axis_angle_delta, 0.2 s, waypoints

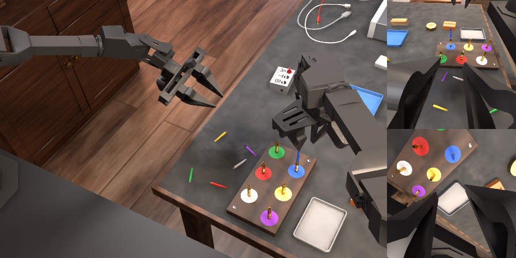R 413 -219 163, -2 -2 -100, 83 -55 -1, 34. L 442 4 173, -2 -88 -47, -97 14 -22, 28. Camera -136 -346 853, 53 39 -75, 48 -87 -11

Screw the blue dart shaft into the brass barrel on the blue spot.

done
